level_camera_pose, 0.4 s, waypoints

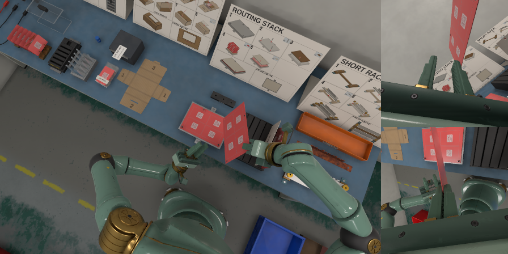R 193 803 98, -40 88 25, 88 45 -18, 1. L 49 947 119, 64 -56 52, 69 72 -8, 28. Base. Camera 1101, 0 98 20, 100 0 0
R548701274460588525588545482001 L512737280564444552569572492028 B500500500

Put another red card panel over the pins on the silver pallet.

R542699276441580514579560488000 L513732278560433544578562488028
